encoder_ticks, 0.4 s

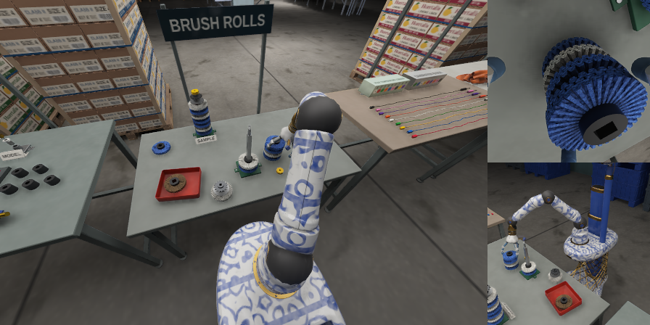R joints 30 39 -4 88 25 47 -77, 566 -246 100, 27 14 -95, 84 45 31, 128, tips 0 -72 147, 62 36 146, -63 36 147. Torso joints 424. Base. Head -17 50. Camera 14 129 723, 61 -19 -77, -29 -96 0
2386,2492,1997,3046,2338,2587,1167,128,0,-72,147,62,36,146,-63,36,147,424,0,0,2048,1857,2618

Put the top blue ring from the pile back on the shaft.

2386,2495,1997,3047,2340,2581,1165,115,0,-59,146,59,34,146,-60,35,147,424,0,0,2048,1858,2617
